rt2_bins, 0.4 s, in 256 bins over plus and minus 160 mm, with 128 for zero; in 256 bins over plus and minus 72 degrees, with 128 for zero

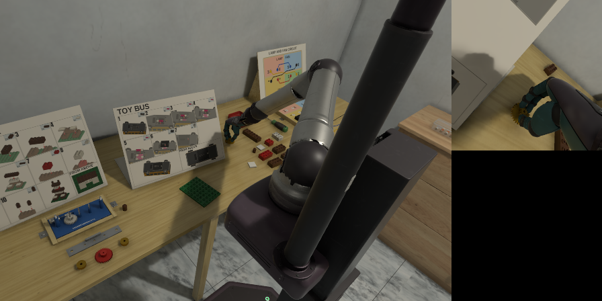R 587 -300 800, 0 0 -100, 100 0 0, 9, tips 14 34 124, 23 59 126, 6 58 125, -10 40 59, -21 39 54. Base. Camera -187 561 1621, 53 -58 -61, -65 -75 14

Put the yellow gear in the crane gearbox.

0 85 131 166 133 114 100 255 128 128 128 128 128 128 128 128 128 128 129 126 128 129 127 128 128 128
